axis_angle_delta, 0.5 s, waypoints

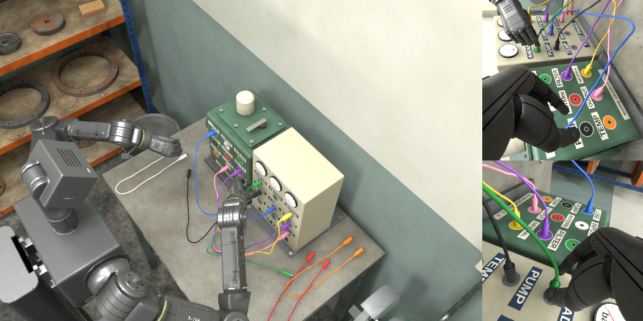R 569 -58 206, 86 1 -51, -1 100 0, 10, tips 13 23 105, 13 55 105, 6 37 62, -8 34 56, -18 33 50. L 459 209 222, 68 22 -70, -31 95 0, 9, tips 12 -24 104, 13 -55 105, 5 -36 62, -8 -34 56, -18 -33 50. Base. Camera 74 -689 1464, 35 47 -81, 80 -60 -1

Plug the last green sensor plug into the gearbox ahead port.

right position: -4.6 -2.8 2.0; rotation: 0.03 0.10 -0.99 5.2; gripper: 1.0; thumb: 0.0 0.1 -0.1; index: 0.0 -0.1 0.0; middle: 0.0 0.0 -0.1; ring: 0.0 0.0 0.0; little: 0.0 0.0 0.0
left position: 0.0 -0.1 0.0; gripper: 1.0; thumb: 0.0 0.0 0.0; index: 0.0 0.0 0.0; middle: 0.0 0.0 0.0; ring: 0.0 0.0 0.0; little: 0.0 0.0 0.0
base: 0.0 0.0 0.0
